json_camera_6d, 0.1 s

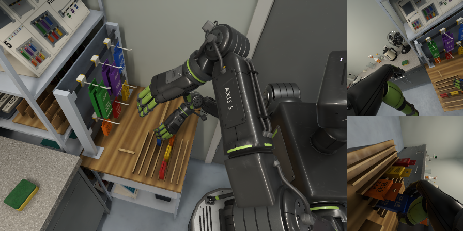R -56 72 1113, -71 26 65, -25 77 -58, 47, tips 15 17 124, 21 79 125, 4 79 125, -12 74 122, -28 76 109. L -16 -25 591, -4 59 80, 100 3 2, 96, tips 15 12 123, 21 -106 124, 4 -106 125, -13 -107 122, -28 -104 102. Base. Camera 1044, 4 -59 -80
{"right": {"position": [-0.056, 0.072, 1.113], "rotation": [0.659, 0.576, 0.483, -0.249, 0.774, -0.583], "gripper": 0.047, "thumb": [0.015, 0.017, 0.124], "index": [0.021, 0.079, 0.125], "middle": [0.004, 0.079, 0.125], "ring": [-0.012, 0.074, 0.122], "little": [-0.028, 0.076, 0.109]}, "left": {"position": [-0.016, -0.025, 0.591], "rotation": [0.015, -0.804, 0.595, 0.999, 0.034, 0.020], "gripper": 0.096, "thumb": [0.015, 0.012, 0.123], "index": [0.021, -0.106, 0.124], "middle": [0.004, -0.106, 0.125], "ring": [-0.013, -0.107, 0.122], "little": [-0.028, -0.104, 0.102]}, "base": [0.000, 0.000, 0.000]}

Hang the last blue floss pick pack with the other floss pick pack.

{"right": {"position": [-0.055, 0.065, 1.103], "rotation": [0.659, 0.576, 0.484, -0.249, 0.774, -0.583], "gripper": 0.032, "thumb": [0.016, 0.032, 0.122], "index": [0.020, 0.067, 0.124], "middle": [0.004, 0.073, 0.124], "ring": [-0.012, 0.072, 0.122], "little": [-0.028, 0.074, 0.109]}, "left": {"position": [-0.016, -0.025, 0.591], "rotation": [0.016, -0.803, 0.595, 0.999, 0.034, 0.020], "gripper": 0.096, "thumb": [0.015, 0.012, 0.123], "index": [0.021, -0.106, 0.124], "middle": [0.004, -0.106, 0.125], "ring": [-0.013, -0.107, 0.122], "little": [-0.028, -0.104, 0.102]}, "base": [0.000, 0.000, 0.000]}
